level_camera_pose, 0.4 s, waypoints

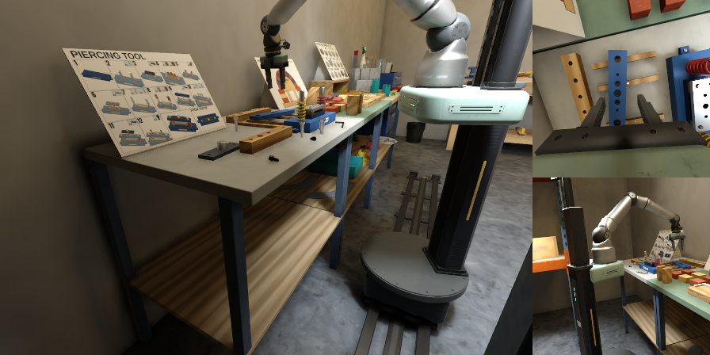R 42 60 1183, 10 98 15, 78 2 -62, 57. Base. Camera 1020, -1 38 93, 100 3 0
R510515546510598515578502438057 B500500500

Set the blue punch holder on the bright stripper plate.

R507532547512598513571500430057
